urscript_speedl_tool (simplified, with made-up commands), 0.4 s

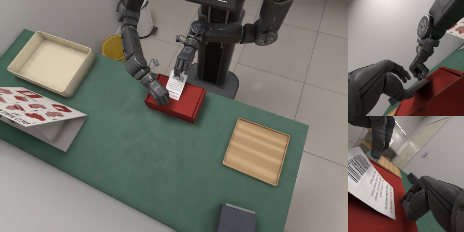R -101 787 364, 27 91 -31, 60 -41 -68, 0, tips 17 37 68, 15 38 104, 5 37 62, -9 34 56, -19 33 50. L -49 743 472, -27 67 -69, 25 74 62, 23, tips 13 -21 105, 20 -56 106, 6 -57 105, -9 -33 56, -18 -33 50. Base. Camera 869, -9 93 35, 100 9 0

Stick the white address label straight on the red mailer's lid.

right: speedl(in_tool([0.001, 0.000, -0.001, 0.00, 0.00, 0.00]), a=5)
right: rq_move(255)
right: set_thumb([0.000, 0.000, 0.000])
right: set_index([0.000, 0.003, 0.002])
right: set_middle([0.000, 0.000, 0.000])
right: set_ring([0.000, 0.000, 0.000])
right: set_little([0.000, 0.000, 0.000])
left: speedl(in_tool([0.000, 0.006, -0.030, -0.17, 0.01, 0.00]), a=5)
left: rq_move(181)
left: set_thumb([0.000, 0.000, 0.000])
left: set_index([0.000, 0.000, 0.000])
left: set_middle([-0.002, 0.000, 0.000])
left: set_ring([0.000, 0.000, 0.000])
left: set_little([0.000, 0.000, 0.000])
set_base([0.000, 0.000, 0.000])
